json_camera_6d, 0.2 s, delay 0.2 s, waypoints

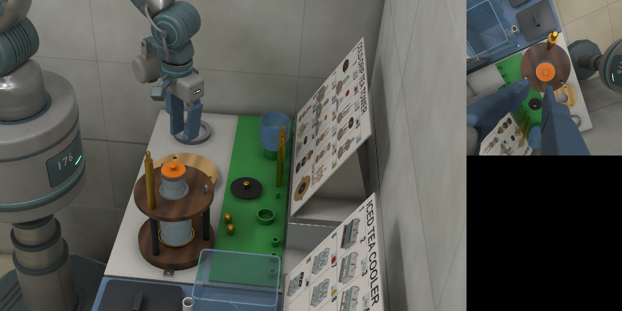R -117 -58 1471, -3 78 62, -70 -46 55, 27. Base. Camera 1213, 2 -78 -63
{"arm": {"position": [-0.117, -0.058, 1.471], "rotation": [-0.717, 0.419, -0.557, -0.697, -0.463, 0.548], "gripper": 0.027}, "base": [0.000, 0.000, 0.000]}

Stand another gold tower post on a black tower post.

{"arm": {"position": [-0.050, -0.078, 1.544], "rotation": [-0.722, 0.423, -0.548, -0.691, -0.464, 0.554], "gripper": 0.030}, "base": [0.000, 0.000, 0.000]}
